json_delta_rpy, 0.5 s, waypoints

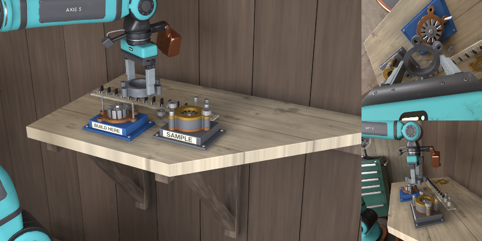R 407 -188 123, 0 0 -100, 49 87 0, 83. Camera -925 -918 712, 83 38 -42, 41 -91 -2

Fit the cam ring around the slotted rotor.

{"arm": {"position": {"x": -28.6, "y": 60.9, "z": -12.1}, "rotation": {"roll": 0.6, "pitch": 0.0, "yaw": -10.6}, "grip": 0.64}}
